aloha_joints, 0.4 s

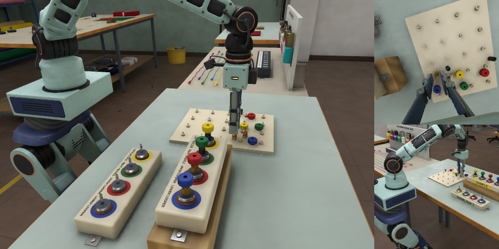R joints 36 55 54 85 -48 64 29, 595 -25 921, 0 0 -100, 2 100 0, 24. Torso joints 368. Base. Camera 661 -720 1277, -26 85 -46, 96 27 -3
[0.621, 0.967, 0.946, 1.486, -0.831, 1.126, 0.511, 0.17, 0.368, 0.000, 0.000, 0.000]

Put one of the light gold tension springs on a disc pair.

[0.615, 0.982, 0.927, 1.498, -0.844, 1.096, 0.519, 0.17, 0.368, 0.000, 0.000, 0.000]
